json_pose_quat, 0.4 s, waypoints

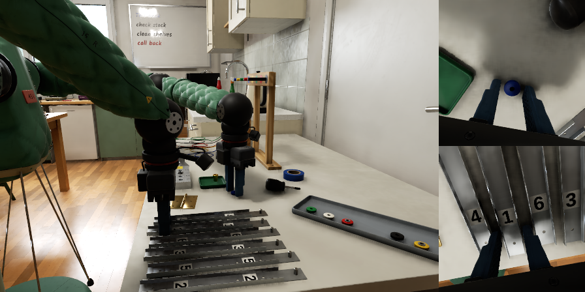R 483 -578 17, 0 0 -100, -21 -98 0, 30. L 686 -459 16, 0 0 -100, 22 -98 0, 31. Camera 414 -1086 294, 34 91 -23, 94 -35 -1
{"right": {"position": [0.483, -0.578, 0.017], "rotation": [0.000, -0.994, 0.106, 0.002], "gripper": 0.030}, "left": {"position": [0.686, -0.459, 0.016], "rotation": [0.001, -0.994, -0.109, -0.001], "gripper": 0.031}}

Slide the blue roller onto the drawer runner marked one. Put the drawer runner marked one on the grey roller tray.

{"right": {"position": [0.483, -0.578, 0.014], "gripper": 0.000}, "left": {"position": [0.687, -0.459, 0.014], "rotation": [0.001, -0.994, -0.109, 0.000], "gripper": 0.020}}
